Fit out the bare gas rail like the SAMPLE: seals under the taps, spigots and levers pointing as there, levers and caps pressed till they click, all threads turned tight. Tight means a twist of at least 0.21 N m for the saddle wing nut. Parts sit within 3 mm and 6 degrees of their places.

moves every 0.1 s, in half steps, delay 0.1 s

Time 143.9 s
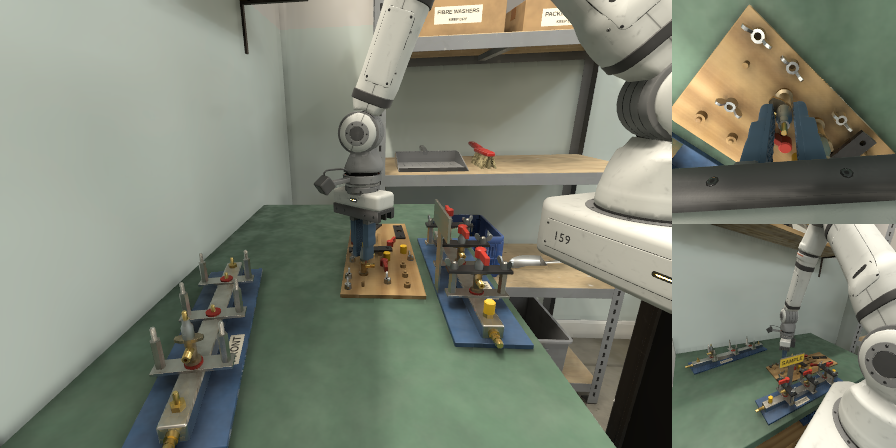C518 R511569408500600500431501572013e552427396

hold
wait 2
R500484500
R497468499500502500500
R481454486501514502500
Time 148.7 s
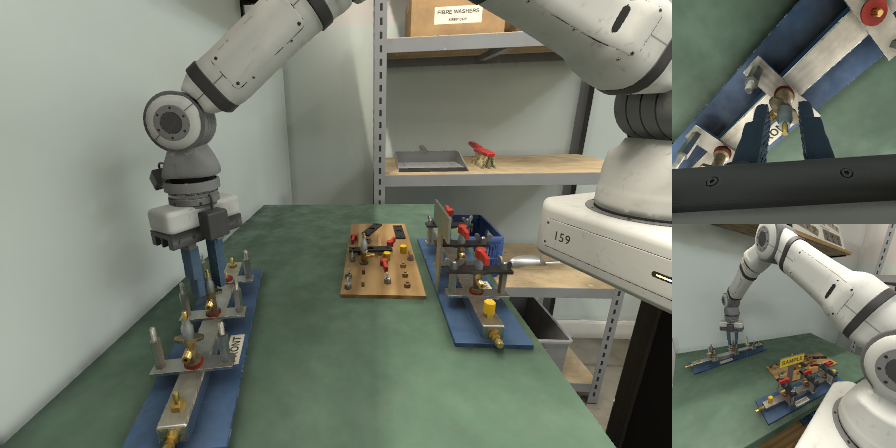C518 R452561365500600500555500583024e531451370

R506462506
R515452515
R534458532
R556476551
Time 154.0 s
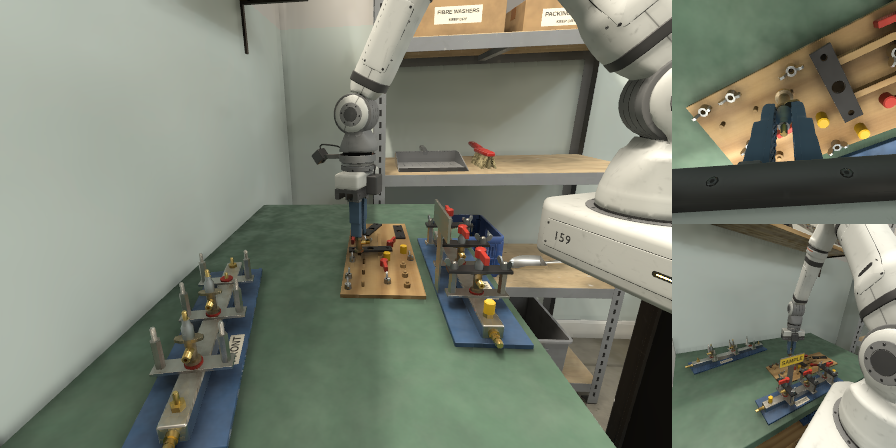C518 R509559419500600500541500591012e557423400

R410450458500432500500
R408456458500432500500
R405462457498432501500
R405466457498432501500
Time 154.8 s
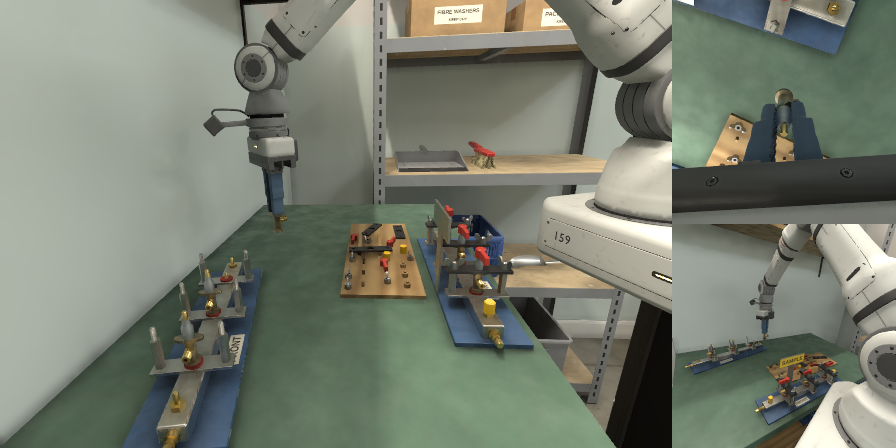C518 R470543401501600500446500584012e546431388

R420528464500440500500
R439542472501448502500
R463546484499460503500
R482542492499470503500
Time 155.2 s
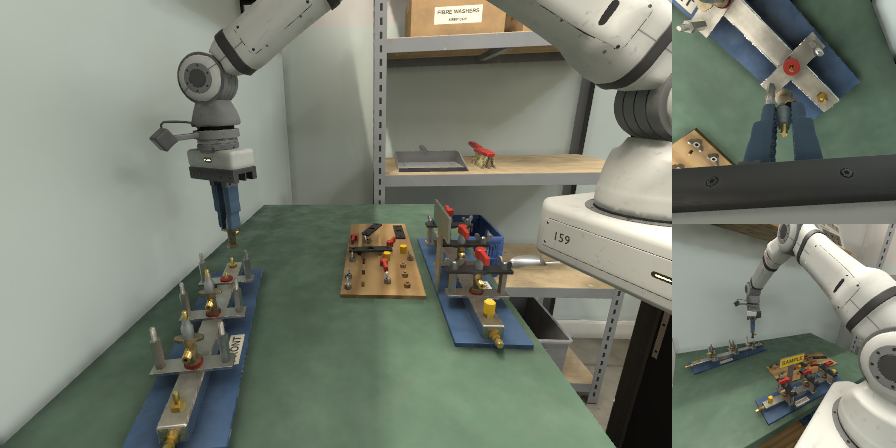C518 R452548393501600500415501552012e534445384

R492532498500478500500
R497522499500486500500
R500512500500492500500
R501504502
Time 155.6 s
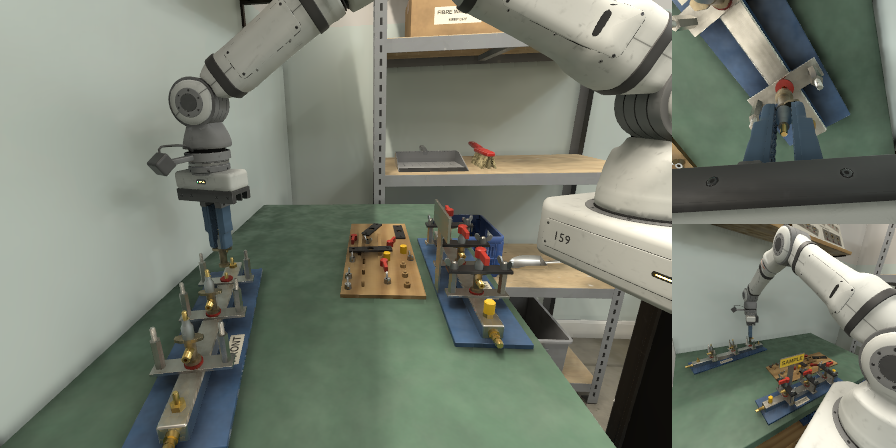C518 R449555392500600500407500536012e531451384

R500500500
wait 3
R501500502
R501502502500498500500
R501506502
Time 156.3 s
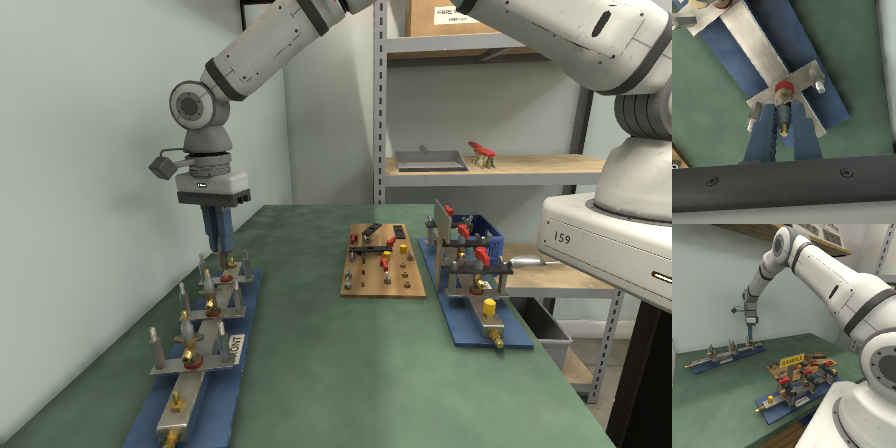C518 R449556392500600500406500535012e530452384

R501506502
R500506500
R500508500500498500500
R502510499
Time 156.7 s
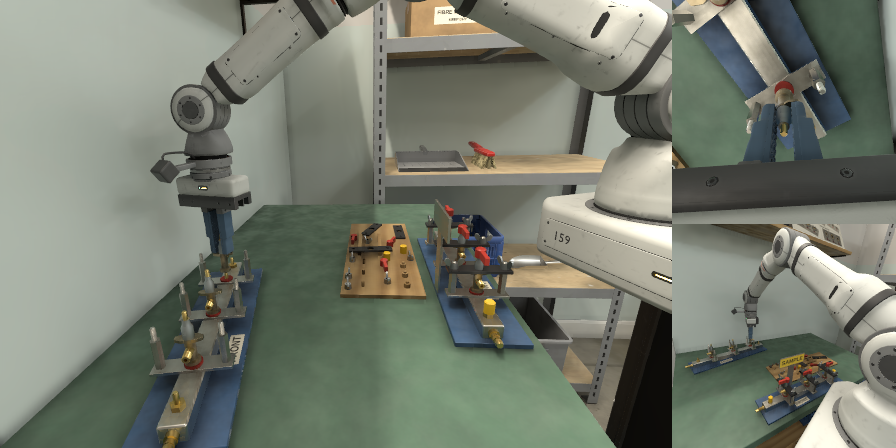C518 R449558392500600500406500534012e530452384

R502510499
R500510500
R500508500
R501504502
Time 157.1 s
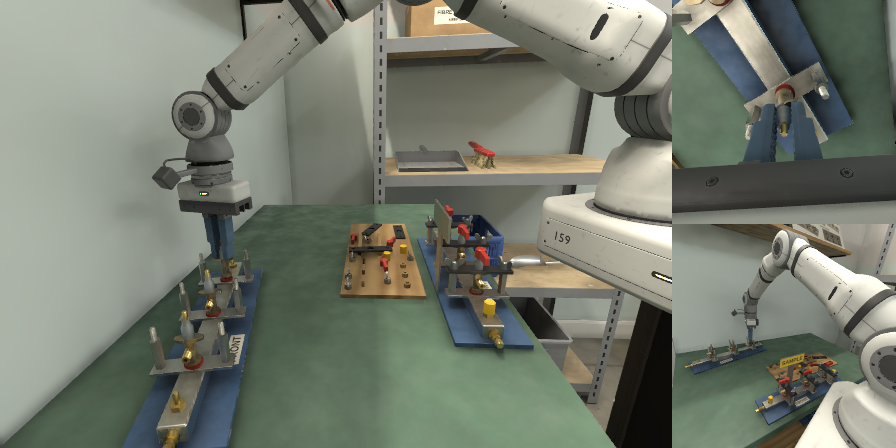C518 R450560392500600500406500533012e529454384

R501502502
hold
R500500500
hold
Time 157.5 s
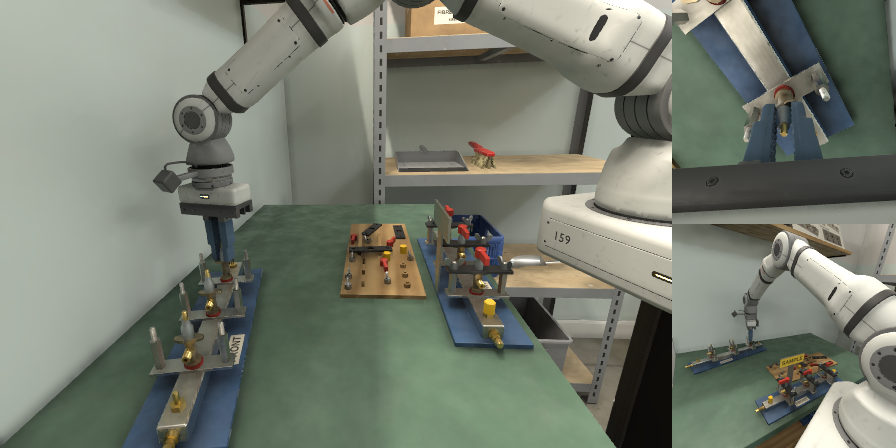C518 R450561392500600500406500533012e529454384

hold
R500500500500500500512
hold
hold
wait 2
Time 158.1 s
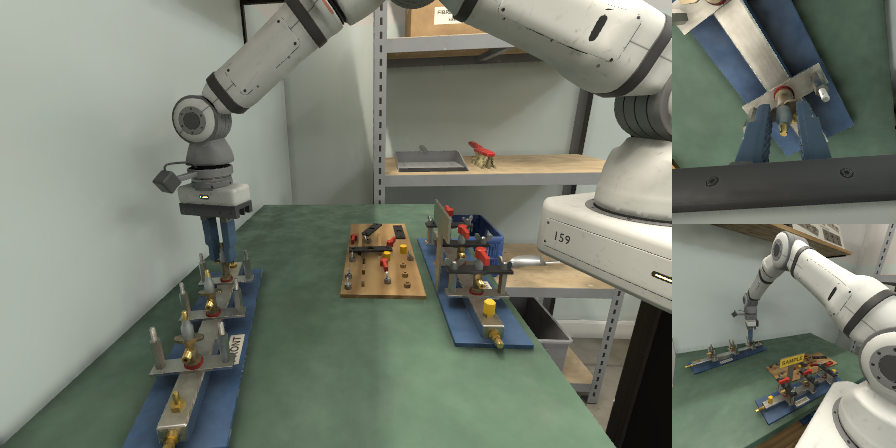C518 R449561392500600500406500533024e529454384

hold
R502492499
R502478499
R505460502500504500511
R514446508500510500500
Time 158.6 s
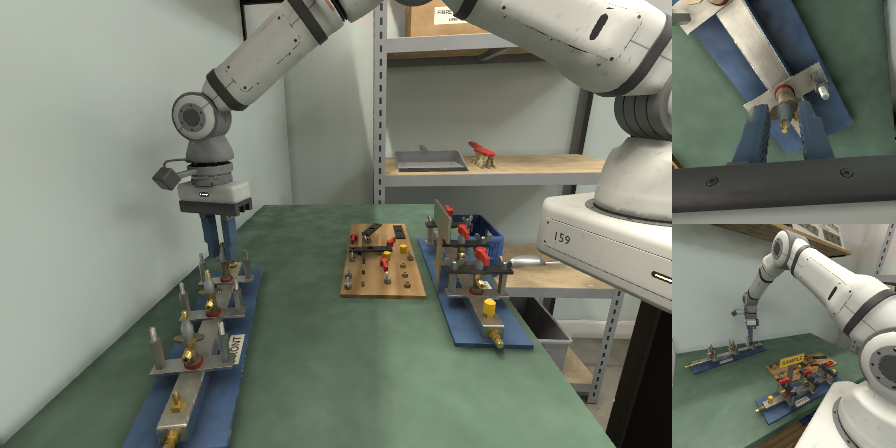C518 R450559392500600500406500533024e530453384

R533452523500520500500
R563474538500532500500
R582494548500540500500
R587504552500542500500
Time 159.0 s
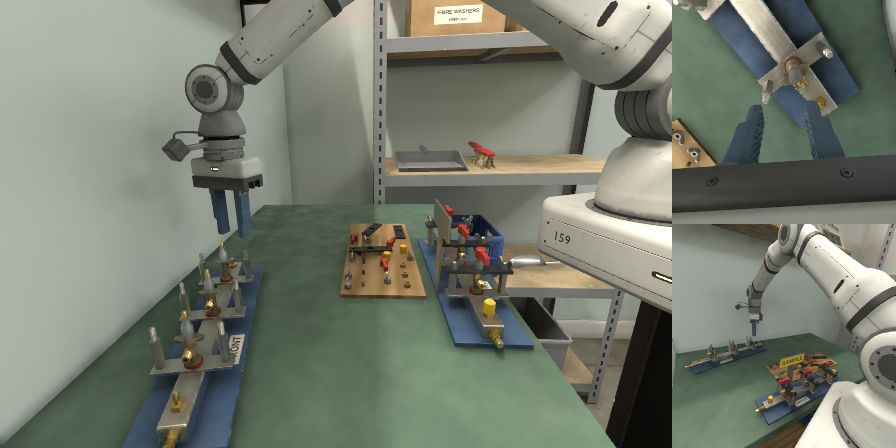C518 R457550396500600500411500547035e536443386

R586510551500542500500
R586514551500544500500
R587516552500544500500
R585518553500544500500
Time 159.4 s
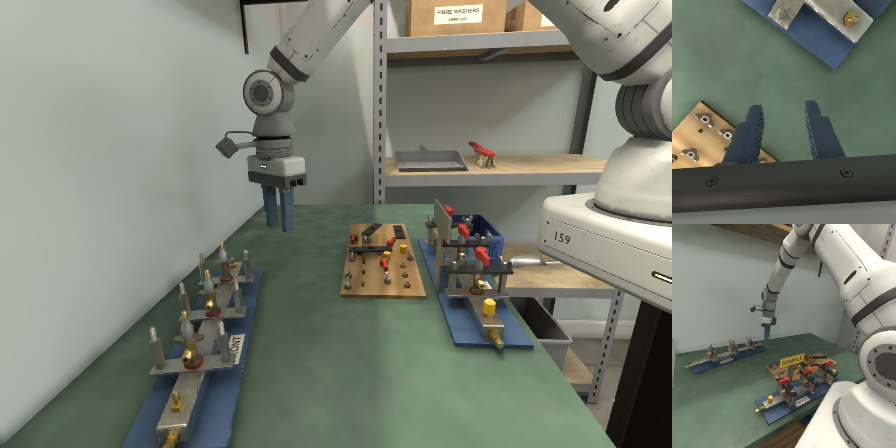C518 R475552407499600500431500572035e545433392

R584520552499542498500
R583520550499542498500
R583522550502544499500
R585524549502544499500
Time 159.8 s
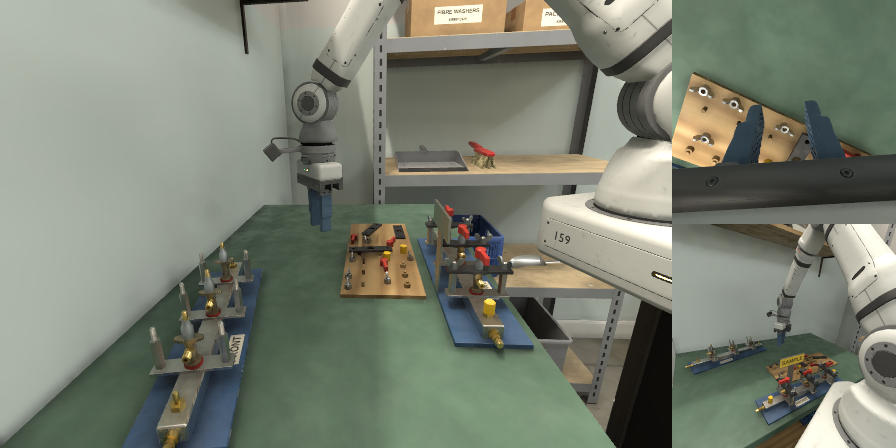C518 R493557418499600499457500590035e552427399

R578526546500540500500
R567524543500534500500
R555522533500528500500
R541520525500522500500
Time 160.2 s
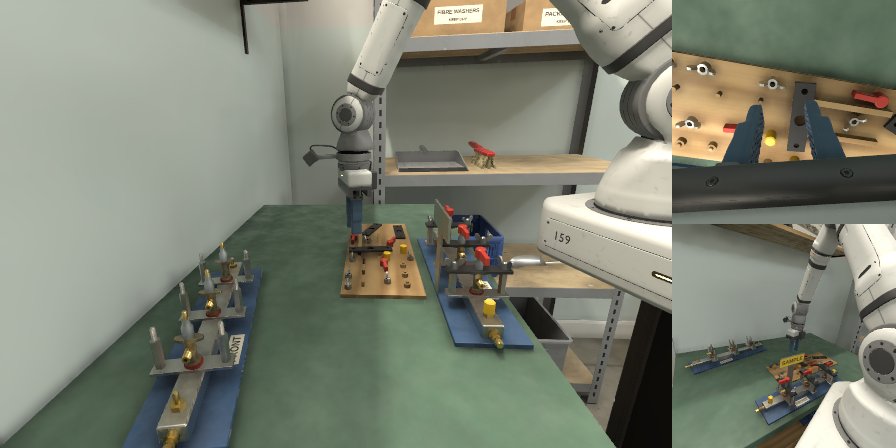C518 R510562428499600500486500599035e557425406

R529518518501518497500
R518514511501512497500
R510510506500506500500
R504506503
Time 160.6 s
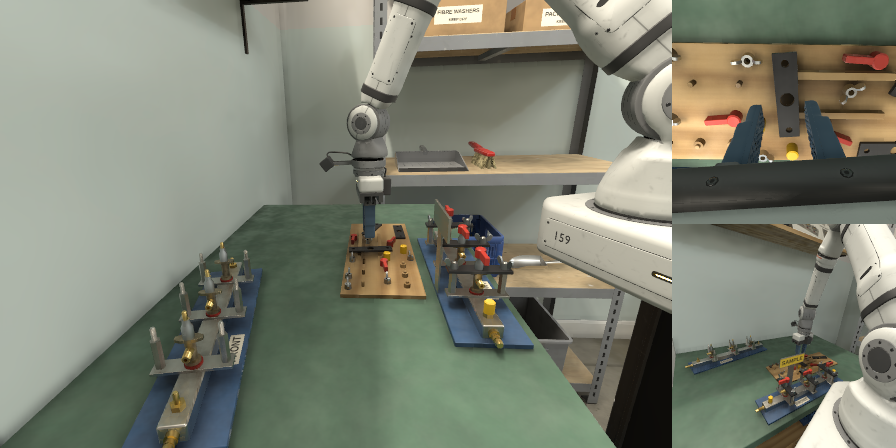C518 R517566432500600500499500600035e558426409

R501502502500502500500
hold
hold
R500510500
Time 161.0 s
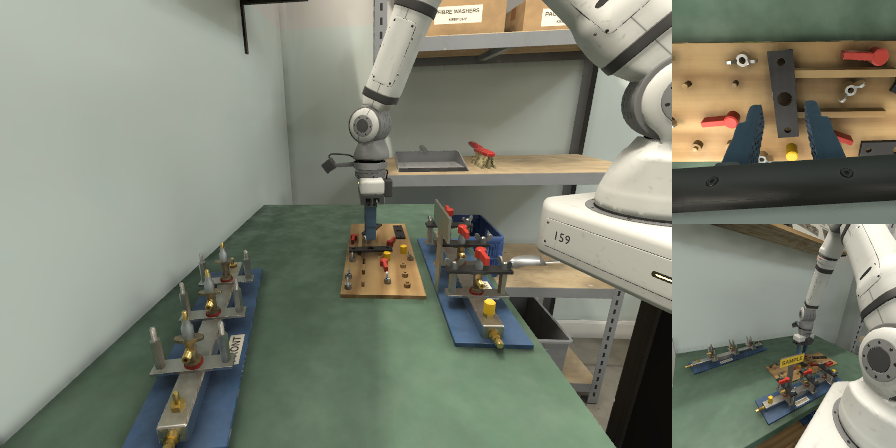C518 R517567433500600500501500600035e558427410

R500522500
R500530500
R500530500
R500526500
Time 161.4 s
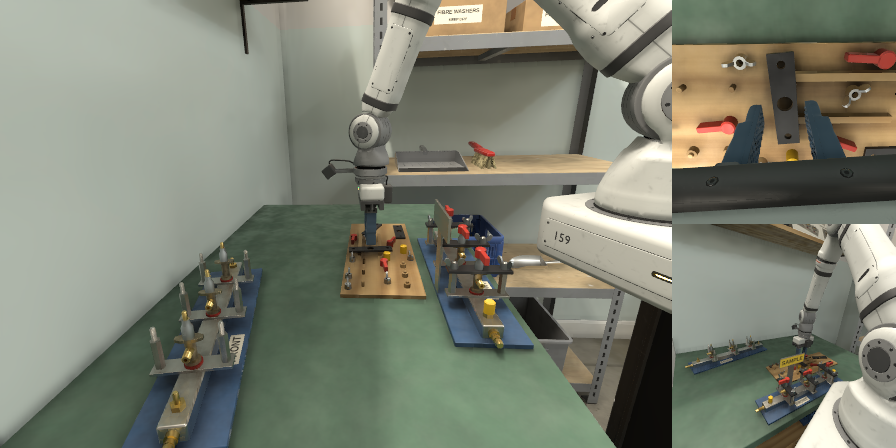C518 R517571433500600500501500600035e555429411

R500520500
R500512500
R500506500
hold
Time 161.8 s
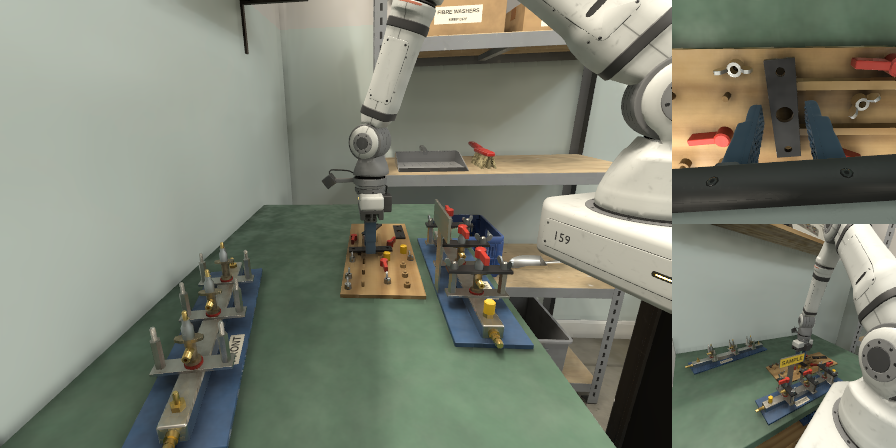C518 R517575433500600500501500600035e553432413

hold
R500500500500500500465
hold
hold
hold
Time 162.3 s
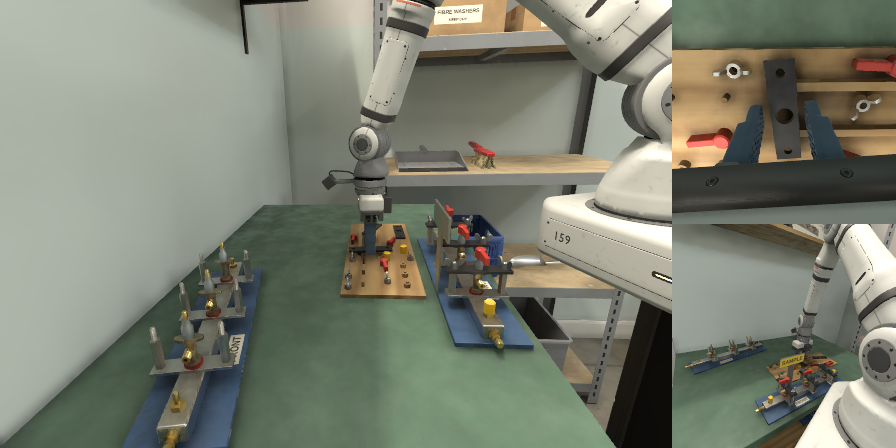C518 R517576433500600500501500600033e553433413

hold
hold
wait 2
R502484499
R499468494
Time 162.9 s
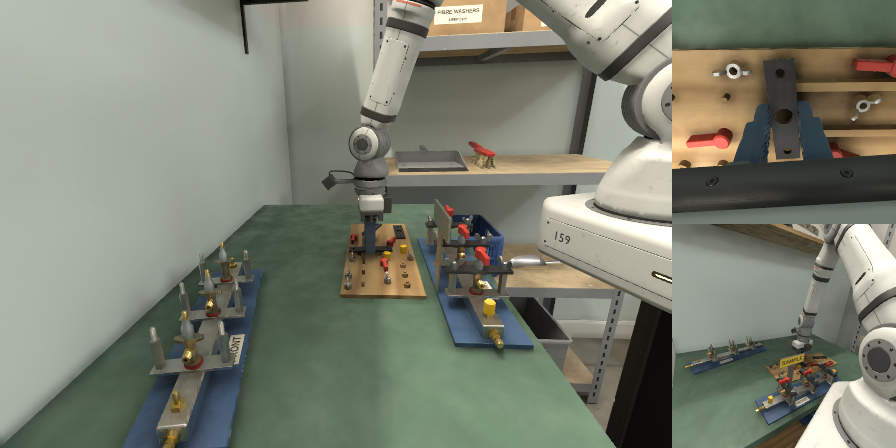C518 R517576433500600500501500600023e553433413

R485458474
R469456453500498500500
R456460433
R449462421500496500500
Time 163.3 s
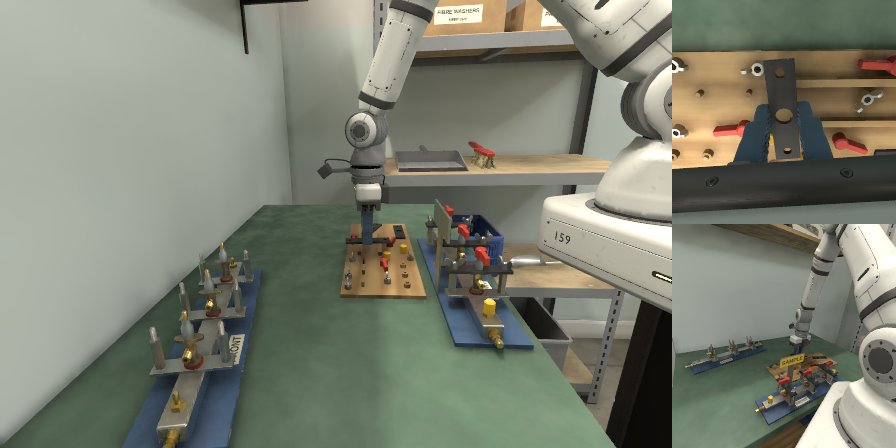C518 R514568427500600500500500600023e555428407

R445468414
R444472412500496500500
R444474412
R446476411498496501500
